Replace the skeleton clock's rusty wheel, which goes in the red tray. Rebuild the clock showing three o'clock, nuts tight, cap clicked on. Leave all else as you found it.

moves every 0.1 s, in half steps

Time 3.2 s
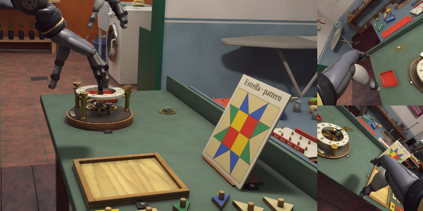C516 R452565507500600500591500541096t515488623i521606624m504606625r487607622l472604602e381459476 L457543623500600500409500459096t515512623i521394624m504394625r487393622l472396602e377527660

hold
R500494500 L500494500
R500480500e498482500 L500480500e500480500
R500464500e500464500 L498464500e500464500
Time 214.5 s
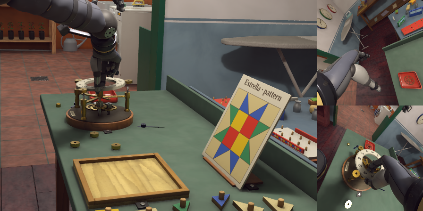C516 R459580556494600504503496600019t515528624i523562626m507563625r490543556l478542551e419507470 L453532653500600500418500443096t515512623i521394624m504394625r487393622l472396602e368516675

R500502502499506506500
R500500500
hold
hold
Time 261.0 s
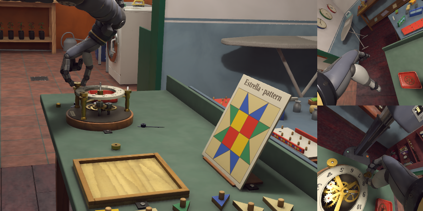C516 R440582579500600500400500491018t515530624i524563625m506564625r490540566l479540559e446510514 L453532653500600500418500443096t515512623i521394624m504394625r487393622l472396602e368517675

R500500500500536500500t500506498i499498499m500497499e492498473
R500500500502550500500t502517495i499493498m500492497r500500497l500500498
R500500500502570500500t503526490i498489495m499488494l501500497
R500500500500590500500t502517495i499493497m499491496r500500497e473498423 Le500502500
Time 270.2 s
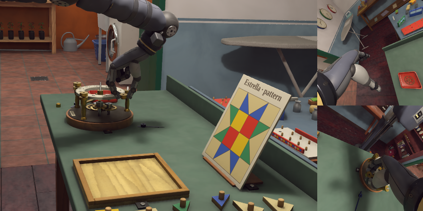C516 R477581552500600501400500494015t515532624i524562625m505562625r490543556l478542551e444509507 L453532653500600500418500443096t515512623i521394624m504394625r487393622l472396602e368517675

R503470601500424500500
R503474601500424500500e518488616
R502482593500430500500e509488607
R503490579500440500500e500494590
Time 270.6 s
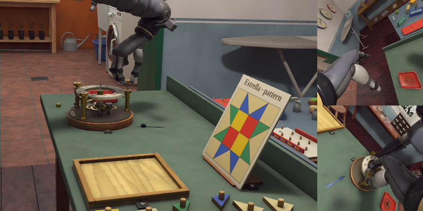C516 R478576573499600501418500443015t515532624i524562625m505562625r490543556l478542551e448507531 L453532653500600500418500443096t515512623i521394624m504394625r487393622l472396602e368517675

R502506548500464500500e497500558
R500516518500484500500e500510526
R502514502e499510506
Re500504502
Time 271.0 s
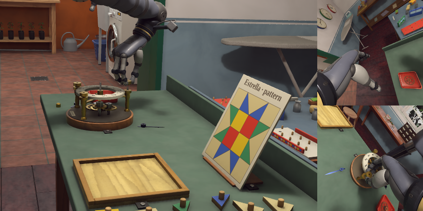C516 R478579577499600501425499433015t515532624i524562625m505562625r490543556l478542551e448508540 L453532653500600500418500443096t515512623i521394624m504394625r487393622l472396602e368517675

hold
hold
hold
hold
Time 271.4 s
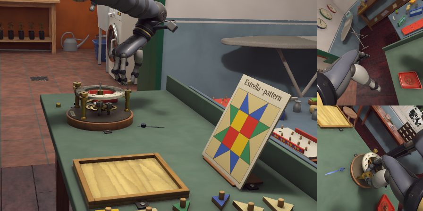C516 R478578577499600501425500434015t515532624i524562625m505562625r490543556l478542551e448508540 L453532653500600500418500443096t515512623i521394624m504394625r487393622l472396602e368517675

hold
hold
R500504500498500500500
R500508500
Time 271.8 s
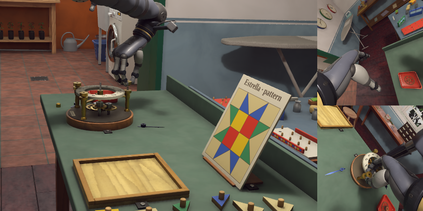C516 R478579577499600500425499434015t515532624i524562625m505562625r490543556l478542551e448509540 L453532653500600500418500443096t515512623i521394624m504394625r487393622l472396602e368517675

R500510500
R500508500
R500508500500500498500
R500508500
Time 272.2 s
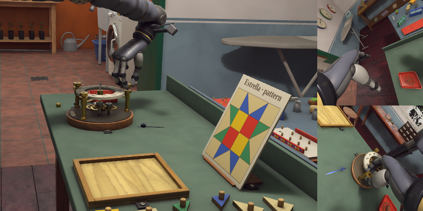C516 R478581577500600500425500434015t515532624i524562625m505562625r490543556l478542551e448510540 L453532653500600500418500443096t515512623i521394624m504394625r487393622l472396602e368517675

R500508500
R500506500
hold
hold
R500502500500524500500
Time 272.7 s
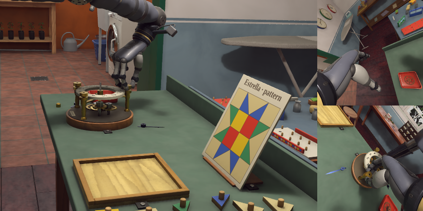C516 R478582577500600500425500434015t515532624i524562625m505562625r490543556l478542551e448510540 L453532653500600500418500443096t515512623i521394624m504394625r487393622l472396602e368517675

R500502500500550500500
R500502500500572500500t500514496i498493498m501493498e502510480
R500502500500586500500
R500502500502594500500e503504446
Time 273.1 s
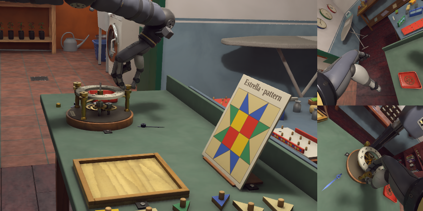C516 R478582577500600499403500477015t514532624i524562625m506562625r490543556l478542551e448513536 L453532653500600500418500443096t515512623i521394624m504394625r487393622l472396602e368517675

R500502500502592500500
R500502500502580500500
R502502500502562500500
R502502502500534500500
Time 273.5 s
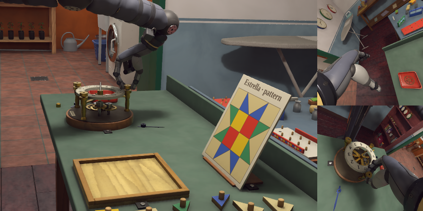C516 R478582577500600500406500535015t514532624i524562625m507562625r490543556l478542551e447513522 L453532653500600500418500443096t515512623i521394624m504394625r487393622l472396602e368517675

R502502502500512500500
hold
hold
R500502500t501511497i499494498m499494498
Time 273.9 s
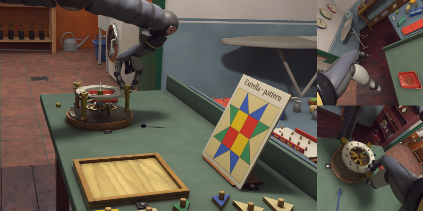C516 R478582577499600500408499540015t514532624i524562625m507562625r490543556l478542551e447513521 L453532653500600500418500443096t515512623i521394624m504394625r487393622l472396602e368517675

R498500500t500504499i500498499m500498499
R498500500500500498500t500499500i500501500m500501500
R496500500t500498500i500503500m501502500
R483500486t500497500i500504500m500504500e496486476
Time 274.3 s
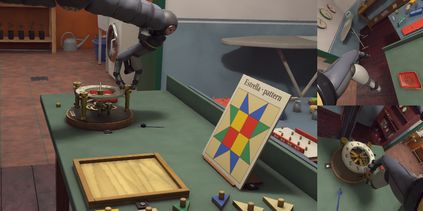C516 R478582577500600500409500540019t514529624i524563625m507563625r490543556l478542551e447513520 L453532653500600500418500443096t515512623i521394624m504394625r487393622l472396602e368517675

R468500477t500497500i500505500m500505500
R455500484t502496500i500505501m500506500r500498503l501498502
R456498502t502496500r500497504l501497504
R474498524t501497500i500502500r500498506l500499504
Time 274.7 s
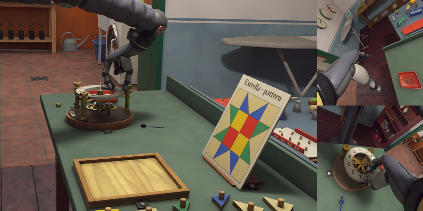C516 R470582574501600500408500540030t514524624i524569626m507569625r490541559l478540553e445510512 L453532652500600500418500443096t515512623i521394624m504394625r487393622l472396602e368517675

R495500538t501499500m499501500l500499503
R507502539r500500503
R511502529t497500500r500500502l501500502
R520502520t493497501r500500502l501500502
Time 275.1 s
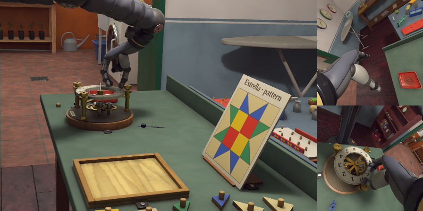C516 R469582581500600500409500541026t521529623i524570625m506570625r490540563l478539556e447511517 L453532653500600500418500443096t515512623i521394624m504394625r487393622l472396602e368517675

R527502510t492494501r500500502
R530502497t493490502r500500502l500500502
R527504484t495488502r500500502
R516504475t499488502l500500502
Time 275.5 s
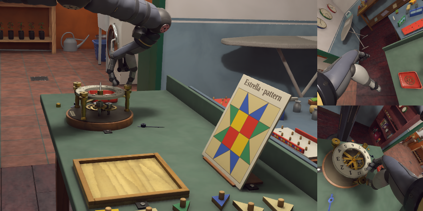C516 R474582582500600501408500540028t510527624i524570625m506570625r490540565l478539558e447512521 L453532653500600500418500443096t515512623i521394624m504394625r487393622l472396602e368517675

R505504470t502490501
R494502471t505494501e496490476
R484500478t507498500
R477498490t507502500
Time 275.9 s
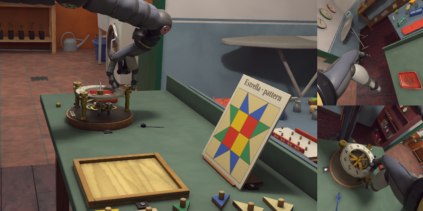C516 R473582577500600500408500540040t511515625i524570625m506570625r490540566l478539560e446511516 L453532653500600500418500443096t515512623i521394624m504394625r487393622l472396602e368517675

R476498502t506506500
R481500512t504509499
R486500521t502511499
R496500528t499511499
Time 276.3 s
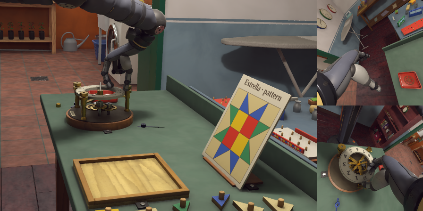C516 R469582578500600500409500541038t521517625i524570625m506570625r490540566l478539560e446511514 L453532652500600500417500443096t515512623i521394624m504394625r487393622l472396602e368517675

R506498529t495510499
R516500525502498498500t492506499 L500502504
R525502516t490500500
R528502500t490495500
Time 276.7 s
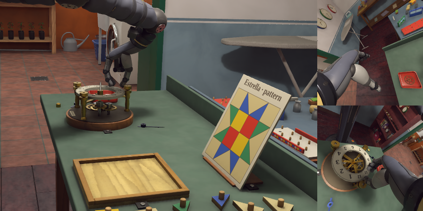C516 R471582582501600501408500540022t519533622i524570625m506570625r490540566l478539560e447512519 L453532653500600500418500443096t515512623i521394624m504394625r487393622l472396602e368517675

R527502486t492492501 L502500498
R518502476t495489502
R507502470t499488502
R494502471t504489502
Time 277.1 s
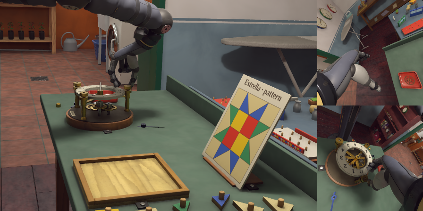C516 R475582580501600501408500540029t504526623i524570625m506570625r490540566l478539560e447512519 L453532653500600500418500443096t515512623i521394624m504394625r487393622l472396602e368517675

R484502477t509493502e496490476
R477502486t512499502
R474502498t512505501
R477502510t509510500
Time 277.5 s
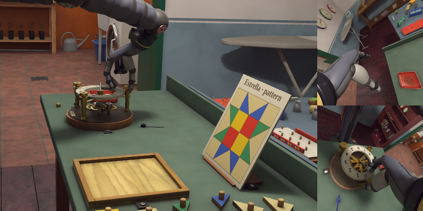C516 R471582576501600501408501540042t515513625i524570625m506570625r490540566l478539560e446510514 L453532652500600500417500444096t515512623i521394624m504394625r487393622l472396602e368517675

R484500521t505512499
R496500526t501511499
R506498529t496510499
R518498524t494505499
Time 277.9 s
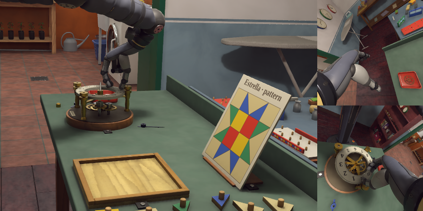C516 R469582580501600501408500540028t524527624i524570625m506570625r490540566l478539560e446511516 L453532652500600500417500444096t515512623i521394624m504394625r487393622l472396602e368517675

R525500514t492500500
R528502500t491495501
R527504484t492492502
R529502470t494488502
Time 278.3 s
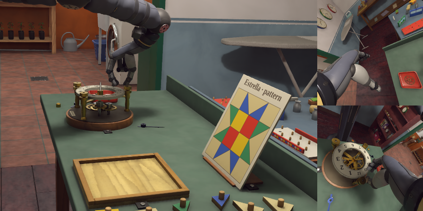C516 R474582582501600501408500540020t513535622i524570625m506570625r490540566l478539560e447512520 L453532653500600500418500443096t515512623i521394624m504394625r487393622l472396602e368517675

R529502462t498485502
R523504470t503483503
Rt507485503
Rt505498501
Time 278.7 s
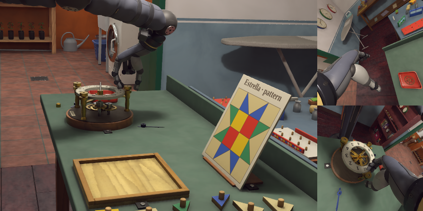C516 R478582577501600501408500540036t512519625i524570625m506570625r490540566l478539560e447513519 L453532653500600500418500443096t515512623i521394624m504394625r487393622l472396602e368517675

Rt503504500
hold
hold
hold
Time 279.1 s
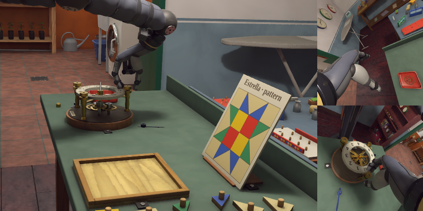C516 R478582577501600501408500540032t515523625i524570625m506570625r490540566l478539560e447513519 L453532653500600500418500443096t515512623i521394624m504394625r487393622l472396602e368517675

R500498500
hold
hold
hold
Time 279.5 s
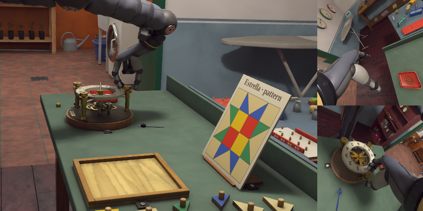C516 R478582577501600501408500540032t515523625i524570625m506570625r490540566l478539560e447513520 L453532653500600500418500443096t515512623i521394624m504394625r487393622l472396602e368517675

hold
R485500487e498488480
R468500477
R457500484
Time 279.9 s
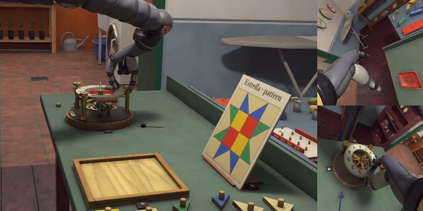C516 R473582574501600501408501540032t515523625i524570625m506570625r490540566l478539560e446511515 L453532653500600500418500443096t515512623i521394624m504394625r487393622l472396602e368517675

R454500500
R462500523
R477500536
R503500536
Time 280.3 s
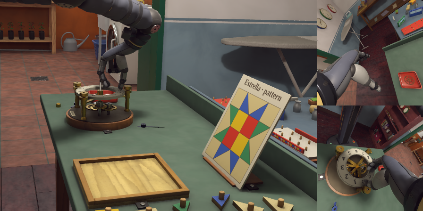C516 R467582579501600501408501540032t515523625i524570625m506570625r490540566l478539560e446511513 L453532653500600500418500443096t515512623i521394624m504394625r487393622l472396602e368517675

R524500528
R531500517
R531500509e506498529
R528502496t497493501
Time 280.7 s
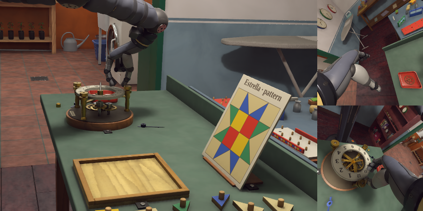C516 R472582583500600501408500540021t518534623i524570625m506570625r490540566l478539560e447511520 L453532653500600500418500443096t515512623i521394624m504394625r487393622l472396602e368517675

R529502487t496488501
R533502473t495483502
R533500463t496478504
R529500466t499472505
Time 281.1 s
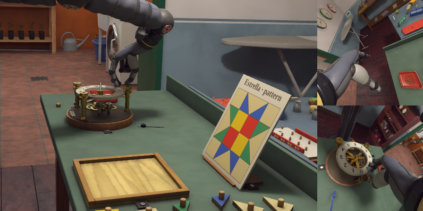C516 R476581580501600502408500539016t509539620i524570625m506570625r490540566l478539560e447512521 L452532654500600500418500443096t515512623i521394624m504394625r487393622l472396602e368517675

Rt504467506
R507510485t506474503 L505500494
R502500498t503501500
Rt502511500 L498500504
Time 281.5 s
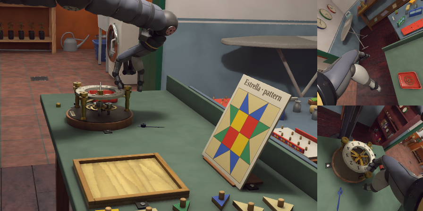C516 R478582577501600501408500540043t515512625i524570625m506570625r490540566l478539560e447512520 L453532652500600500417500444096t515512623i521394624m504394625r487393622l472396602e368517675

Rt501514499
R498498504 L498500502
R498500504
hold
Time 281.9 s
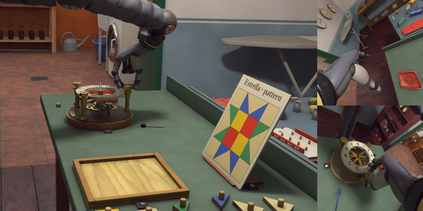C516 R478582578501600501408500540032t515523624i524570625m506570625r490540566l478539560e447512520 L453532653500600500418500443096t515512623i521394624m504394625r487393622l472396602e368517675

R498498500 L500500500
hold
hold
R500500498500504500500t500506500i500494500m500495500
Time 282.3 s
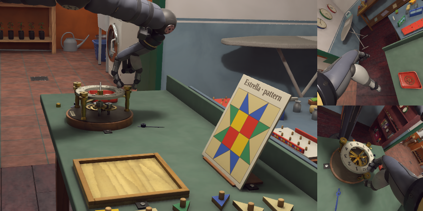C516 R477582577501600501408500540032t515523624i524570625m506570625r490540566l478539560e447512520 L453532653500600500418500443096t515512623i521394624m504394625r487393622l472396602e368517675

R500500498500508500500t500511500i500491500
R500500500500512500500i500496500m500495500
R500500502500514500500t500499500i500496500m500495500
R498500502500520500500t500501499i500499500m500497500
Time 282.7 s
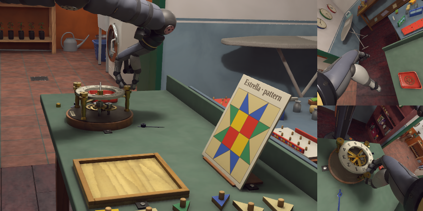C516 R478582577501600501413501549020t515528625i524563625m506564626r490540566l478539560e447512517 L453532653500600500418500443096t515512623i521394624m504394625r487393622l472396602e368517675

R498500500500528500500t500511497i499495499m500496498r500500499l501500499e496492476 Le500500500
R500500500500542500500t502523493i498491497m500493496r500500497l501500497
R498498500500554500500t503529490i498488496m500490495
R496498500500550500500r500500497
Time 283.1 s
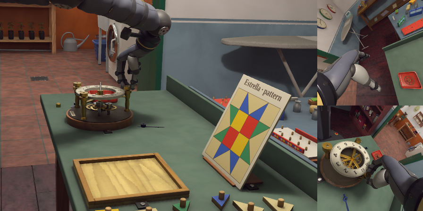C516 R478582577501600500434501575014t511532624i524560625m506560624r490540564l479539557e445511509 L453532653500600500418500443096t515512623i521394624m504394625r487393622l472396602e368517675

R500500500500484500500t507526490i498488495m500491496r500500497l500500498
Rt509526490i498488496l501500498
Rr500500497l501501498
Rr500500497l500501498
